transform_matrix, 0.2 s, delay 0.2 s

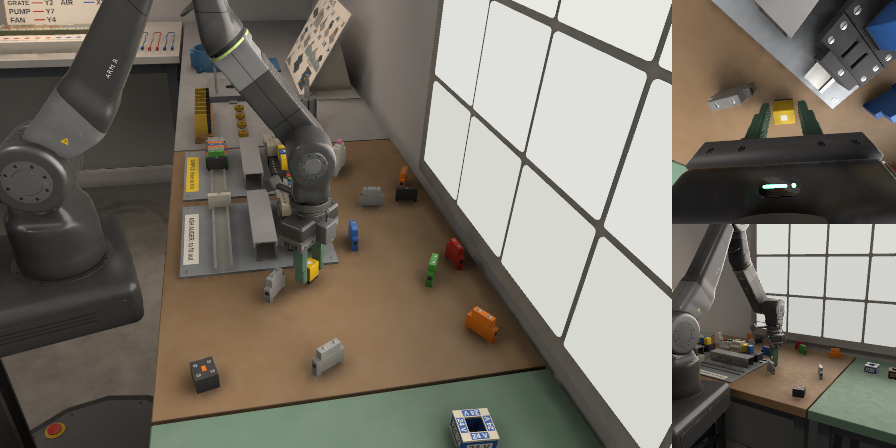R 456 -187 878, 0 0 -100, 86 52 0, 40. Base. Camera 135 -936 1494, 37 76 -54, 90 -43 3
matrix: -0.518 0.855 -0.001 0.456 0.855 0.518 0.002 -0.187 0.003 0.000 -1.000 0.878; gripper: 0.040
base: 0.000 0.000 0.000

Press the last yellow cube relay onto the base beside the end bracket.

matrix: -0.518 0.855 -0.002 0.456 0.855 0.518 0.003 -0.186 0.004 -0.001 -1.000 0.878; gripper: 0.000
